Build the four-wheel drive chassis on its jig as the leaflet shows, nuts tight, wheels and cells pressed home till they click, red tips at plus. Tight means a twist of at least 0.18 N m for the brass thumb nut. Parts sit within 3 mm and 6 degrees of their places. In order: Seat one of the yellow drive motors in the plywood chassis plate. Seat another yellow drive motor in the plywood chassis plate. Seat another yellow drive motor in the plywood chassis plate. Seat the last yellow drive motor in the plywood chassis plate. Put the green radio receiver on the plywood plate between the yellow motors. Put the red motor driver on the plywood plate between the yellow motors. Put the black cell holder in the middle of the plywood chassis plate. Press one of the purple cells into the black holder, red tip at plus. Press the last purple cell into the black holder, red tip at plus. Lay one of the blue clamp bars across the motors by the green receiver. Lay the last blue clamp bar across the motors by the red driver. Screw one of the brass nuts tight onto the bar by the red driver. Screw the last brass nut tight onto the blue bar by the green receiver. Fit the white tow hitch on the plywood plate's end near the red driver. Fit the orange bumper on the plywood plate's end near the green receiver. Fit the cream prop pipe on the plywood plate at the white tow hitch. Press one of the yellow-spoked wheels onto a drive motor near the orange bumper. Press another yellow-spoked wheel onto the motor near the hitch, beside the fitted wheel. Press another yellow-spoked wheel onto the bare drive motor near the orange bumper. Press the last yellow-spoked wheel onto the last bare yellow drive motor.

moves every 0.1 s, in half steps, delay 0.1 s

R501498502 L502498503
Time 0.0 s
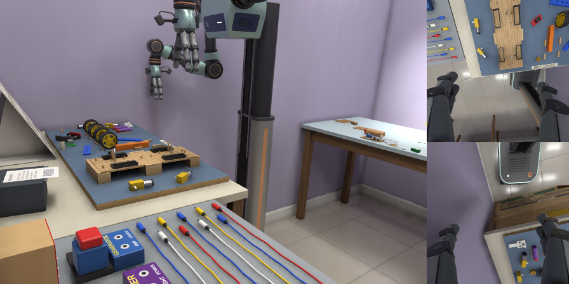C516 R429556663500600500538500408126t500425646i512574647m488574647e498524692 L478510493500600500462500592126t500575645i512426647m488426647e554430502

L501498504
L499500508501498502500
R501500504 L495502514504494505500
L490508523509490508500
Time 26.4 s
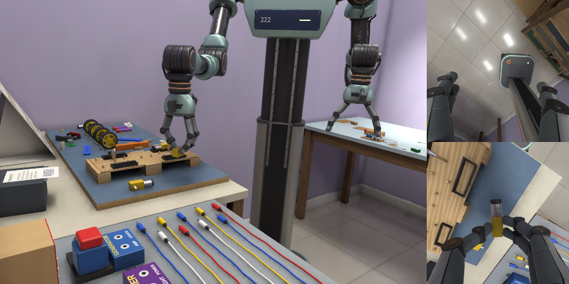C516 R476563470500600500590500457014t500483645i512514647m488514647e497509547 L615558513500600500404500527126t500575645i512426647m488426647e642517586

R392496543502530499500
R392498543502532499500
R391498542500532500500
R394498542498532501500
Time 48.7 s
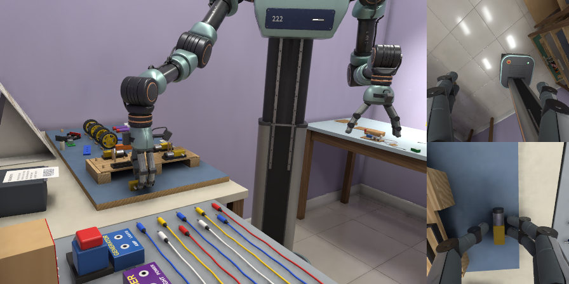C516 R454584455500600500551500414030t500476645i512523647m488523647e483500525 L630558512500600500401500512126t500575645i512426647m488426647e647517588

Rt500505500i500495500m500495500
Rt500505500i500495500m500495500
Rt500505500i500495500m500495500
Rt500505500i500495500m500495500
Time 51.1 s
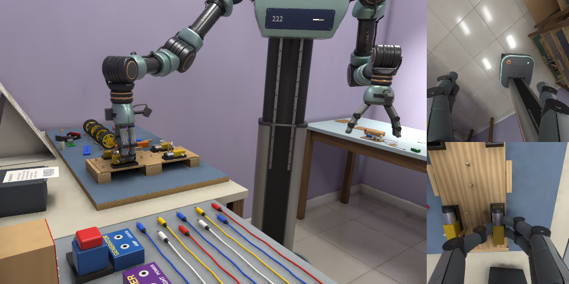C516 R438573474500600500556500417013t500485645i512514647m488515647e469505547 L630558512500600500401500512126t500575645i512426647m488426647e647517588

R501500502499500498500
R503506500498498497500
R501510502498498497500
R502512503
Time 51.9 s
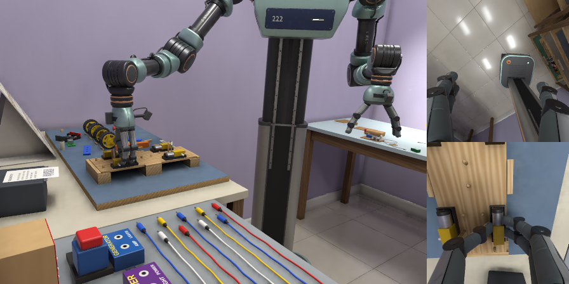C516 R439575474502600499557498418013t500485645i512514647m488516647e469505547 L630558512500600500401500512126t500575645i512426647m488426647e647517588

Rt500510496i500492497m500491497
Rt500503499i500497499m500497499
Rt500499500i500501500m500501500
Rt500498500i500502500m500502500
Rt500497500i500503500m500503500
R501498502t500496500i500504500m500504500
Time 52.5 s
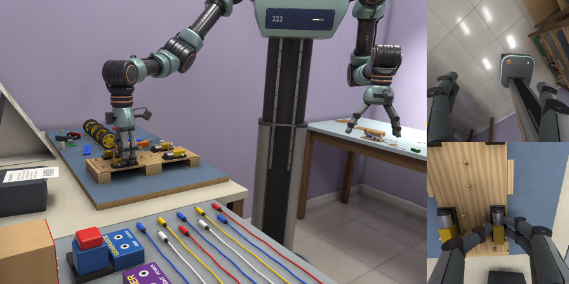C516 R439575474502600499557498418017t500483645i512517647m488518647e469505547 L630558512500600500401500512126t500575645i512426647m488426647e647517588

Rt500494500i500507500m500505500
Ri500505500
hold
Rt500498500
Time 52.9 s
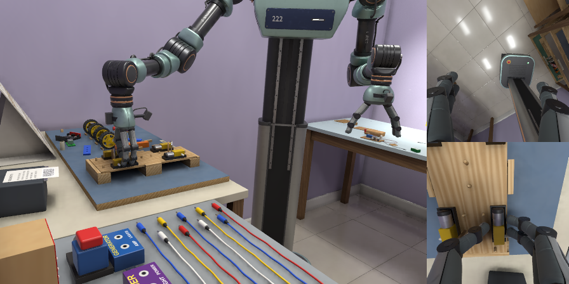C516 R439575474502600499557498418029t500477645i512523647m488523647e469505547 L630558512500600500401500512126t500575645i512426647m488426647e647517588

hold
R501496502
hold
R501496502
R501492502
R501476502
R501458502
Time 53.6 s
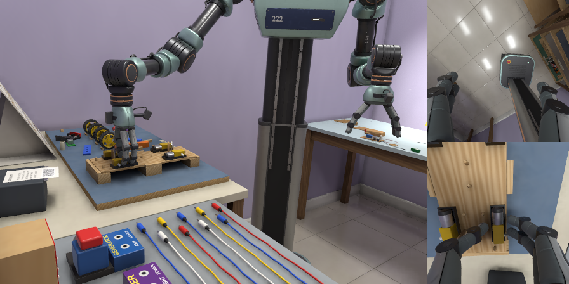C516 R439574474502600499557498418030t500476645i512523647m488523647e469505547 L630558512500600500401500512126t500575645i512426647m488426647e647517588

R502446503501500502500
R502444503502500503500
R502464503
R501486502
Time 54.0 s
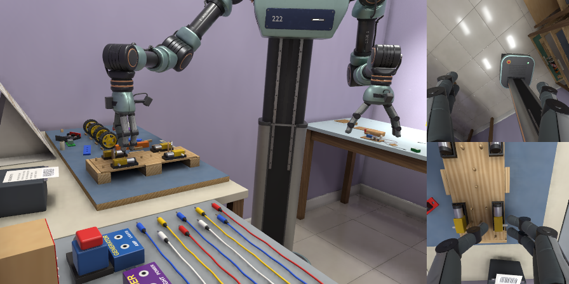C516 R439564474500600500557500418030t500476645i512523647m488523647e466504548 L630557512500600500401500512126t500575645i512426647m488426647e647517588

hold
hold
B500499499
B496492494
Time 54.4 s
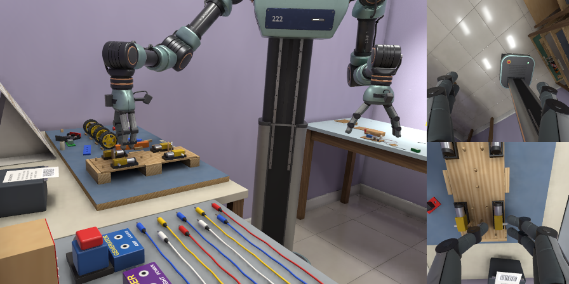C516 R439564474501600500557500418030t500476645i512523647m488523647e466503548 L630558512500600500401500512126t500575645i512426647m488426647e647517588

B490479484
B483465474
B478454466
B475450463
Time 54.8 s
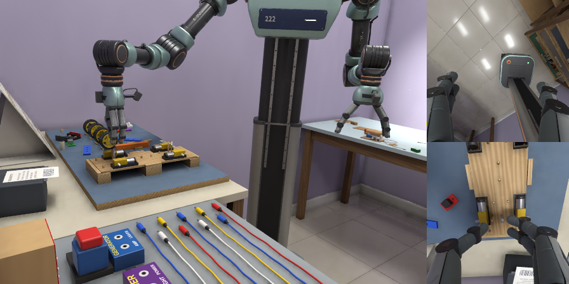C516 R425563486500600501552501415030t500476645i512523647m488523647e458503558 L619558514499600500402499518126t500575645i512426647m488426647e640517590

B477453465
B480461470
B487473479
hold
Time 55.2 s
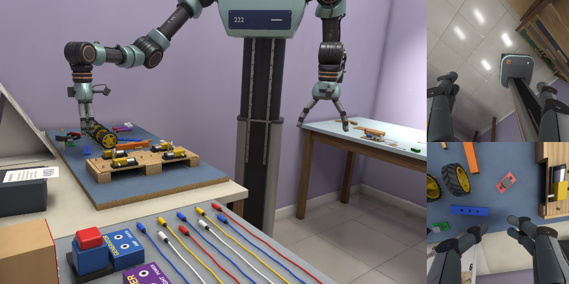C516 R396564515501600500544499410030t500475645i512523647m488523647e437503582 L591557525501600499404501527126t500575645i512426647m488426647e622517595

hold
hold
hold
hold
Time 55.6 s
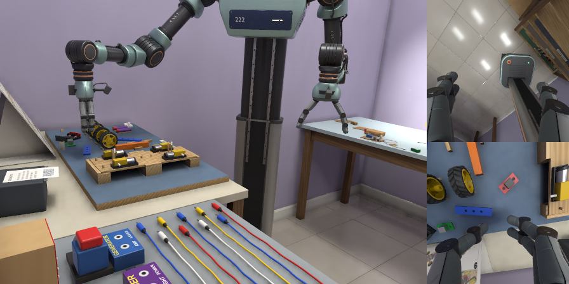C516 R398563515500600500543500410030t500475645i512523647m488523647e435503585 L593558523500600500404500528126t500575645i512426647m488426647e621517595

hold
hold
hold
hold
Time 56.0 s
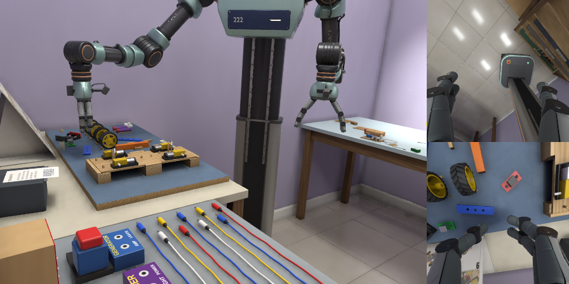C516 R395564517501600500543500410030t500475645i512523647m488523647e435503586 L591557524500600500404500528126t500575645i512426647m488426647e620517596

hold
hold
R486504521500498500500
R467512542500496500500
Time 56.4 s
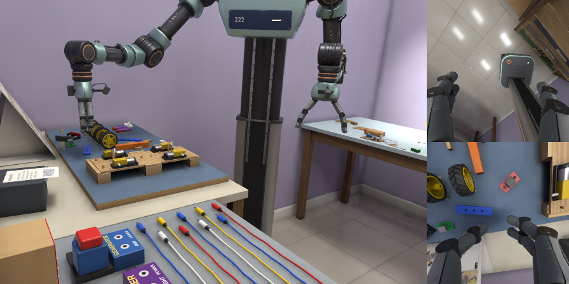C516 R396564516501600500543500410030t500475645i512523647m488523647e435503585 L592558523500600500404500528126t500575645i512426647m488426647e620517596

R451518562500494500500
R442522573498492501500
R440524577498490501500
R439524578500490500500
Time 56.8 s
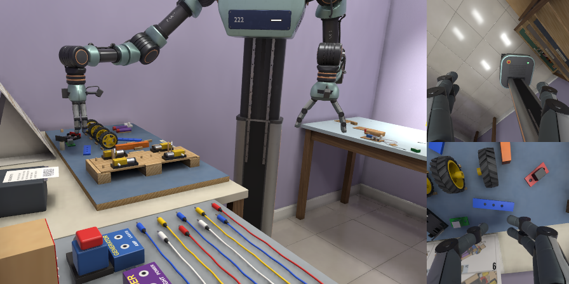C516 R385568529500600500548500412030t500475645i512523647m488523647e430500593 L591557524500600500404500528126t500575645i512426647m488426647e620517596

R438524577500492500500
R441524572500492500500
R454522559501492502500
R470516537
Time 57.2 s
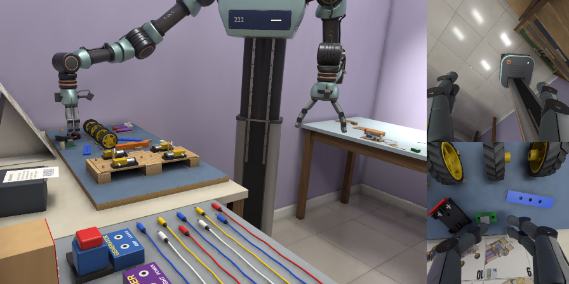C516 R372574544501600500553500415030t500475645i512523647m488523647e425496600 L591557524500600500404500528126t500575645i512426647m488426647e620517596

R486508521
R496500508498500501500
hold
hold
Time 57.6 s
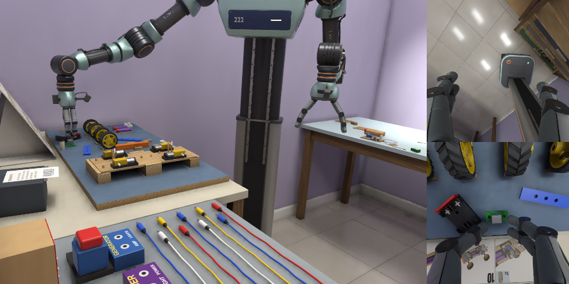C516 R369576548500600500555500416030t500475645i512523647m488523647e424495600 L591558524500600500404500528126t500575645i512426647m488426647e620517596

hold
hold
hold
R504496502
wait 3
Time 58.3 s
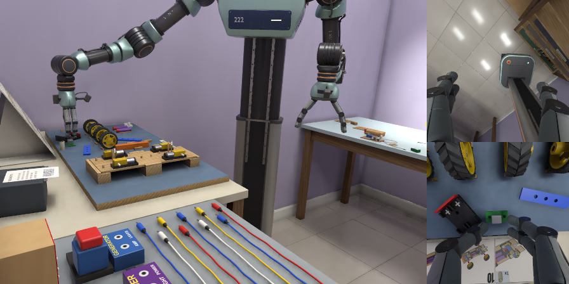C516 R369576548500600500555500416030t500475645i512523647m488523647e424495601 L591558524500600500404500528126t500575645i512426647m488426647e620517596

R501516504
R500534507
R502538503
R503530500
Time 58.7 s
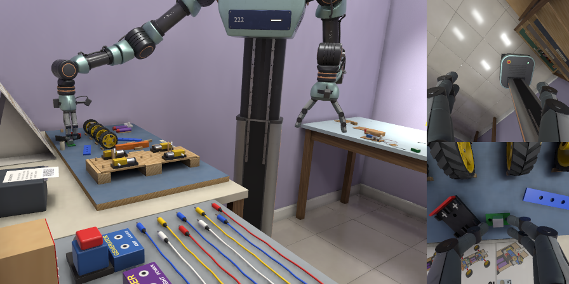C516 R369581549500600500555500416030t500475645i512523647m488523647e425496599 L591557524500600500404500528126t500575645i512426647m488426647e620517596

R501514502
hold
hold
hold
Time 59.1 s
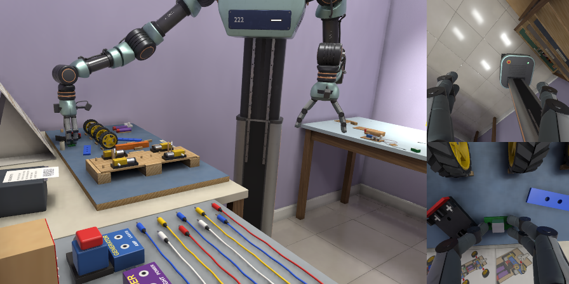C516 R369584548500600500555500416030t500475645i512523647m488523647e426497596 L591558524500600500404500528126t500575645i512426647m488426647e620517596

Rt500504500i500495500m500495500
R503498500m500494500
Rt500504500i500494500m500494500
Rt500504501i500494500m500494500
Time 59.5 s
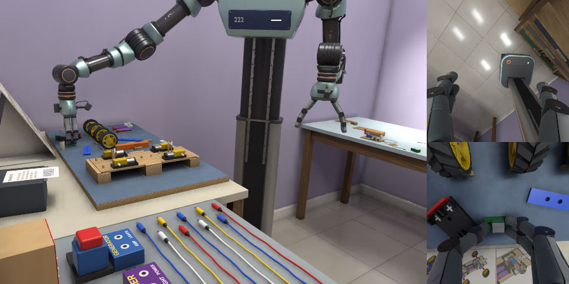C516 R369584549500600500555500416023t500479645i512519647m488519647e426497596 L591557524500600500404500528126t500575645i512426647m488426647e620517596

Rt500504501i500494500m500494500
Rt500505500i500494500m500494500
Rt500502499i500498499m500498499
Rt500506497i500496498m500496498
R501494502t500507497m500495498
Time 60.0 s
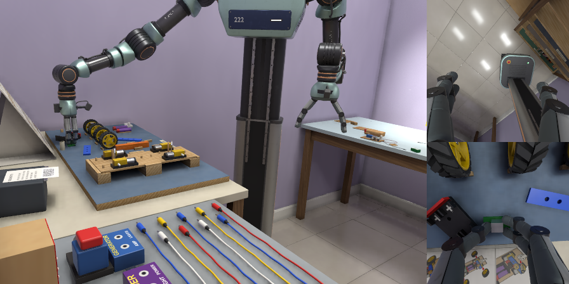C516 R369584548500600500555500416016t500481646i512515648m488515648e426497596 L591557524500600500404500528126t500575645i512426647m488426647e620517596

R503478500i500495498
R504458499
R519442488m500494498
R537436470
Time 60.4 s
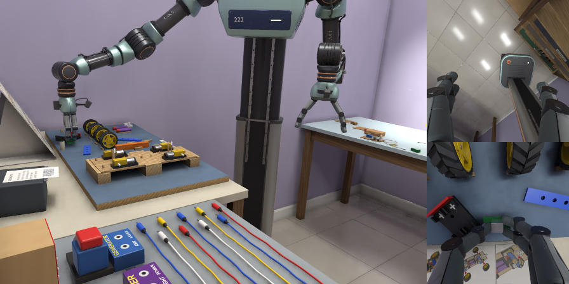C516 R369580548500600500554500416015t500482646i512515647m488515647e425496599 L591558524500600500404500528126t500575645i512426647m488426647e620517596

R560452450
R577470432502498499500
R584484425
R586484421
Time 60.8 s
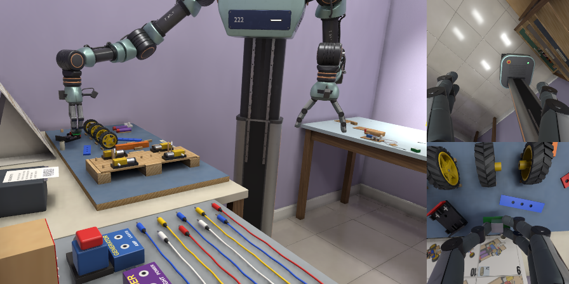C516 R380571539500600500555500416015t500482646i512515647m488514647e426497601 L591557524500600500404500528126t500575645i512426647m488426647e620517596

R585484424
R585484426
R585484426
R585482424
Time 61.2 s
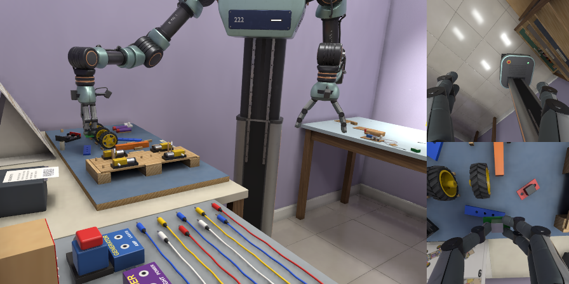C516 R397568522500600500555500417015t500482646i512515647m488514647e435504592 L591558524500600500404500528126t500575645i512426647m488426647e620517596

R584484425500498500500
R585484424
R585484426
R583484428
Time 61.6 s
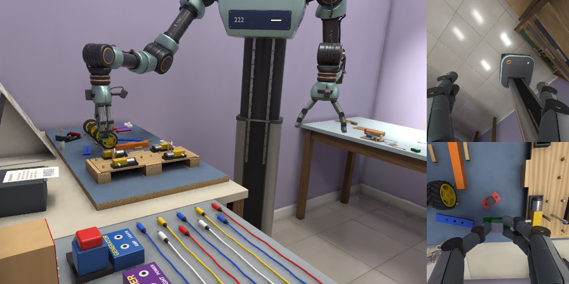C516 R415565506500600500556500417015t500482646i512515647m488514647e447510579 L591558524500600500404500528126t500575645i512426647m488426647e620517596

R582486429
R580492430
R559514448
R538536467
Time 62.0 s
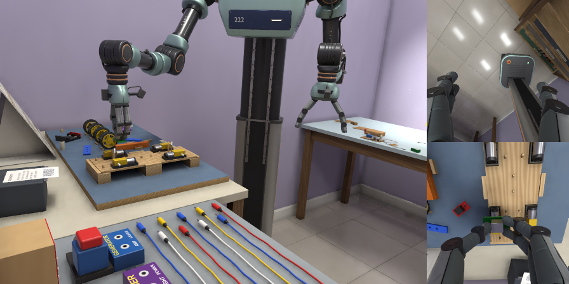C516 R432562491500600501556500417015t500482646i512515647m488514647e460510565 L592558524500600500404500528126t500575645i512426647m488426647e620517596

R516546485
R506542498
R500524503
hold
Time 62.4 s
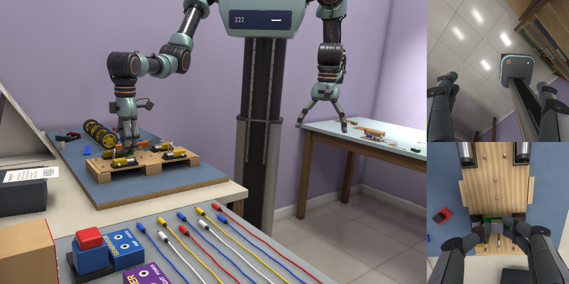C516 R438571486500600501556501417015t500482646i512515647m488514647e464509560 L592558524500600500404500528126t500575645i512426647m488426647e620517596

R500498503498498501500
hold
R501498502
hold
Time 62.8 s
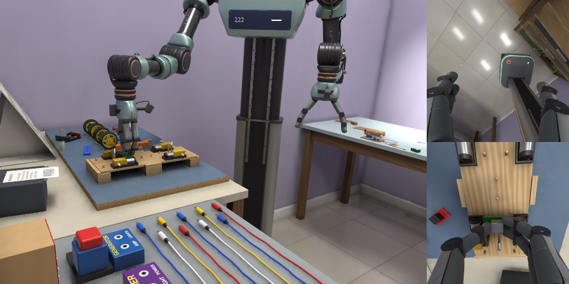C516 R437572486500600500557500418015t500482646i512515647m488514647e464509561 L592558524500600500404500528126t500575645i512426647m488426647e620517596

hold
hold
R500498503
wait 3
R499504498499498498500
R499510496498496497500
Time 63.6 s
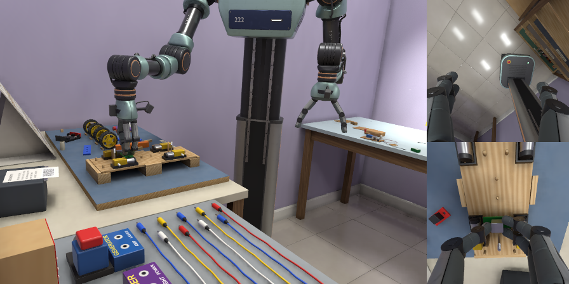C516 R437572486500600500557500418015t500482646i512515647m488514647e464509561 L592558524500600500404500528126t500575645i512426647m488426647e620517596

R500512497
R500510500
R501504502
hold
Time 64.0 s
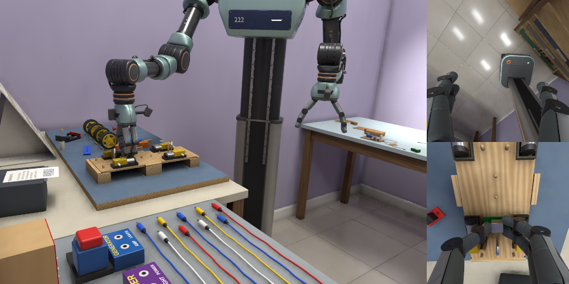C516 R437575485501600499558499419015t500482646i512515647m488514647e464508560 L592558524500600500404500528126t500575645i512426647m488426647e620517596

hold
hold
Rt500505499i500497499m500496498
Rt500502500i500499500m500499500
Rt500499500i500501500m500501500
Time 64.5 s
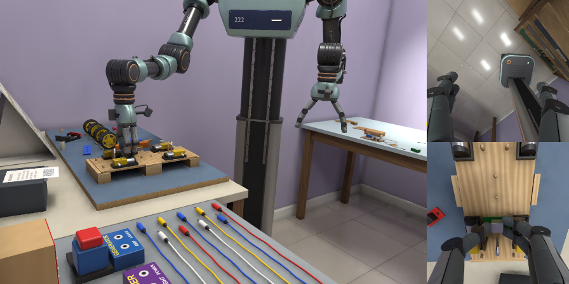C516 R437575485501600499558499419016t500482646i512515647m488514647e464508560 L592558524500600500404500528126t500575645i512426647m488426647e620517596

Rt500498500i500502500m500502500
Rt500497500i500503500m500503500
Rt500496500i500504500m500504500
Rt500498500i500504500m500505500
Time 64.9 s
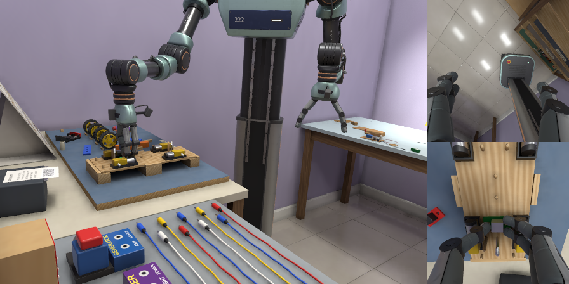C516 R437575485501600499558499419021t500479646i512517647m488517647e464508560 L592558524500600500404500528126t500575645i512426647m488426647e620517596

hold
Rt500501499
hold
R500496503
R500482503
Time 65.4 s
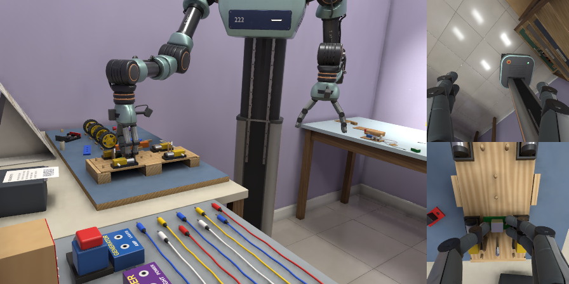C516 R437575485501600499558499419025t500478645i512520647m488521647e464508560 L592558524500600500404500528126t500575645i512426647m488426647e620517596

R500466503
R496446511500496500500
R488440524500488500500m500500499
R470460550500476500500
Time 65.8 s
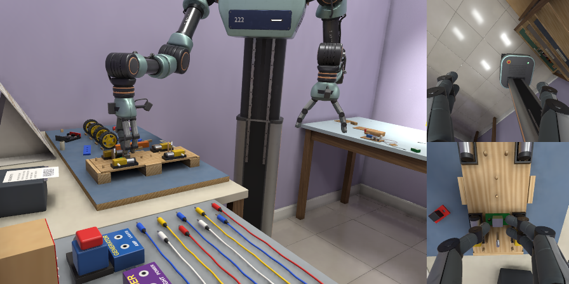C516 R437569486501600499559499419025t500478645i512520647m488521647e463509561 L592558524500600500404500528126t500575645i512426647m488426647e620517596

R455488574501466502500
R445504586501460502500
R443510588500456500500
R446516585500458500500
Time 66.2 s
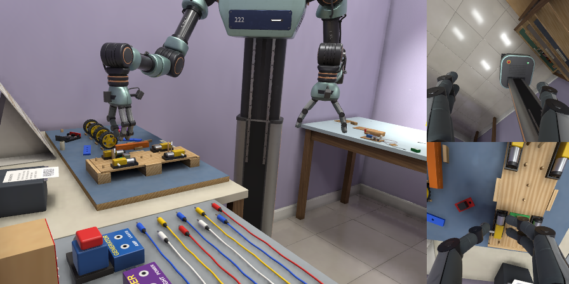C516 R428564499500600499576499435025t500478645i512521647m488521646e456512574 L592558524500600500404500528126t500575645i512426647m488426647e620517596

R453520578501462502500
R466532555503472500500
R480544533502484499500
R494546515500494500500
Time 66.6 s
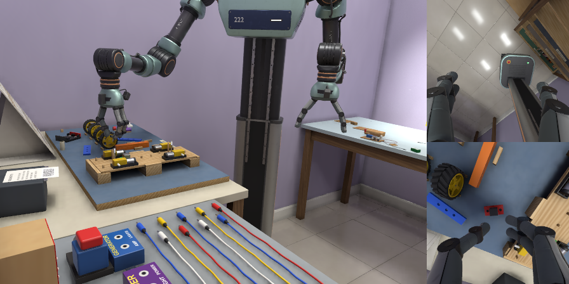C516 R418570514500600500590500457025t500478645i512521647m488521646e447512588 L591557524500600500404500528126t500575645i512426647m488426647e620517596

R500542507
R504522502
R501506502
hold
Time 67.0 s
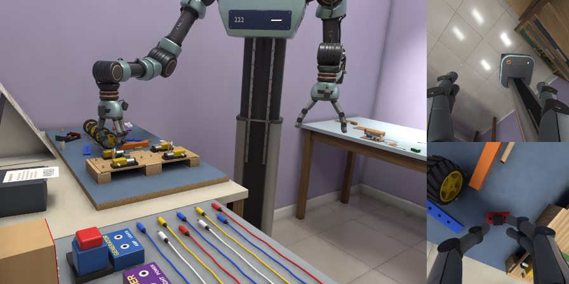C516 R417578516500600500592500460025t500478645i512521647m488521646e448513589 L591558524500600500404500528126t500575645i512426647m488426647e620517596

hold
R501512502t500497500i500503499m500502500
R501526502500498500500
R501528502i500502500
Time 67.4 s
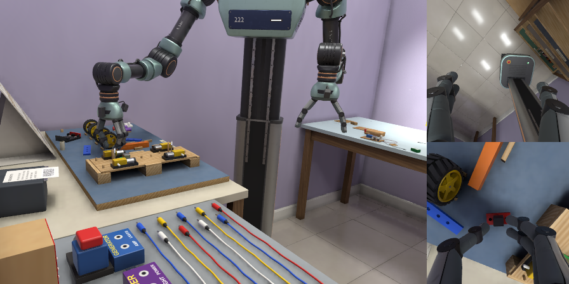C516 R417580516500600500592500460028t500477645i512522646m488522646e448513589 L591558524500600500404500528126t500575645i512426647m488426647e620517596

R501520502
R501510502
R501502502
hold
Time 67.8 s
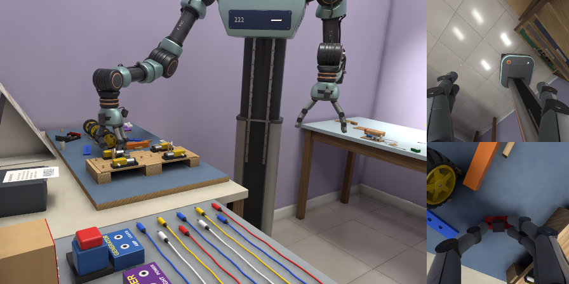C516 R417584516500600500592500461031t500475645i512523647m488523646e449513588 L591558524500600500404500528126t500575645i512426647m488426647e620517596

hold
Rt500504500i500495500m500496500
hold
Rt500504500i500495500m500496500
Rt500504500i500495500m500496500
Rt500504500i500495500m500496500
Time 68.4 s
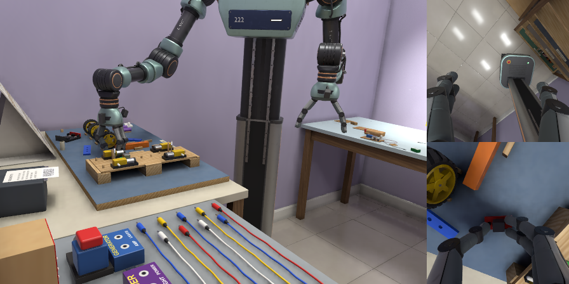C516 R417584516500600500592500461023t500479645i512519647m488520646e449513587 L592558524500600500404500528126t500575645i512426647m488426647e620517596

Rt500504500i500495500m500496500
Rt500499500i500499499m500496500
Rt500501500i500498499m500499500
Rt500505498i500496498m500498499
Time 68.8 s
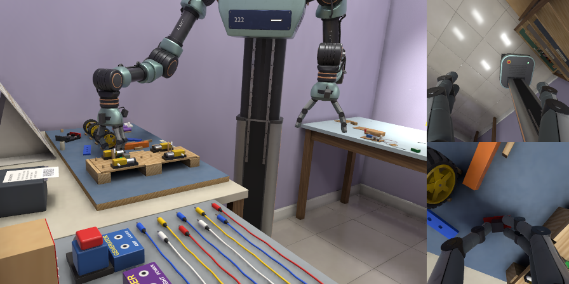C516 R417584516500600500592500461017t500481646i512516647m488516647e449513587 L592558524500600500404500528126t500575645i512426647m488426647e620517596

Rt500507498i500495499m500498499
R501488502m500497499
R501472502
R519458496500508500500
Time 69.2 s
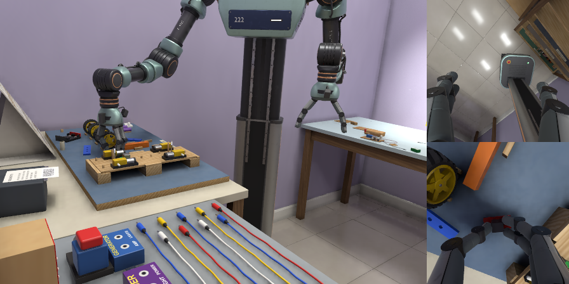C516 R417583516500600500592500461016t500482645i512515647m488516646e449513588 L591558524500600500404500528126t500575645i512426647m488426647e620517596

R549454486500518500500
R576456478500526500500
R591460472500532500500
R599460468500536500500
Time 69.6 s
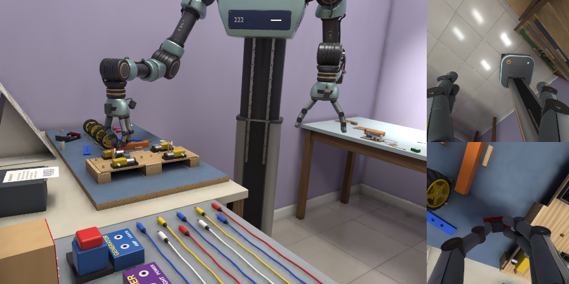C516 R425575513500600500587500451016t500483645i512515647m488516646e453515588 L591557524500600500404500528126t500575645i512426647m488426647e620517596

R599462468500536500500
R599464468500536500500
R599464468500536500500
R588480474500534500500
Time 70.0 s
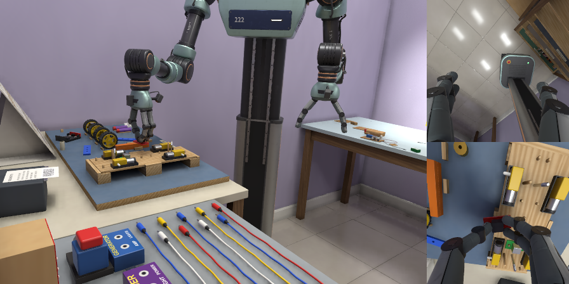C516 R446567507500600500571500430016t500483645i512515647m488516646e468519582 L592558524500600500404500528126t500575645i512426647m488426647e620517596

R566508481500524500500
R540532490502514499500
R515542496
R501534502
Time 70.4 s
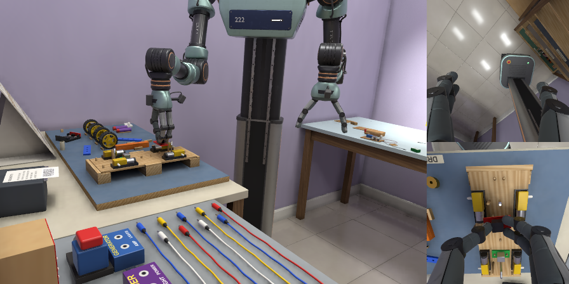C516 R460568502500600500557500418016t500483645i512515647m488516646e481520578 L592558524500600500404500528126t500575645i512426647m488426647e620517596

R498516504
hold
hold
hold
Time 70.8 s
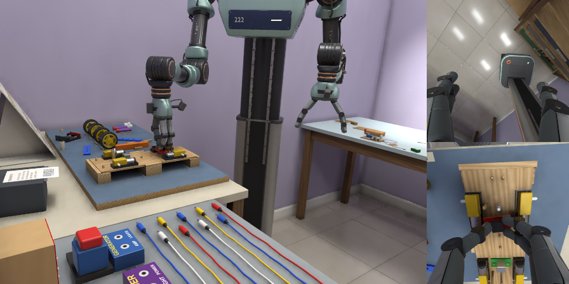C516 R460572502500600500557500418016t500483645i512515647m488516646e482520578 L591558524500600500404500528126t500575645i512426647m488426647e620517596

R502502499499508498500
R503508498496514495500
R502512499
R500514503
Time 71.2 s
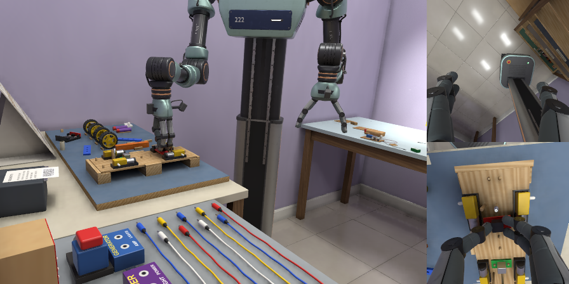C516 R461573501502600499552499415016t500483645i512515647m488516646e481520578 L592558524500600500404500528126t500575645i512426647m488426647e620517596

hold
hold
R500498500
hold
